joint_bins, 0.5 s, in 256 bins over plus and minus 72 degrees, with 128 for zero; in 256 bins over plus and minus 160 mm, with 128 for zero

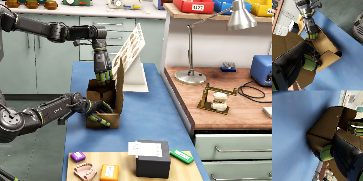R joints 43 42 -66 100 37 -34 -47, 552 -115 23, 77 -10 -63, 3 99 -12, 5, tips 12 35 123, 21 56 124, 3 54 125, -12 53 121, -28 55 109. L joints 67 27 -60 86 76 -81 -46, 532 83 128, 21 22 -95, 3 97 23, 8, tips 15 -31 125, 22 -54 125, 4 -55 124, -13 -55 122, -28 -57 110. Torso joints 439. Base. Camera 457 -1359 778, 15 89 -43, 99 -13 8

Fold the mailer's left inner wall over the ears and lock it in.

128 128 128 128 128 128 128 0 128 128 128 128 128 128 128 128 128 128 128 128 128 128 128 112 147 149 129 157 145 103 134 128 138 128 128 116 128 128 114 129 128 114 128 128 117 127 127 128 128 128
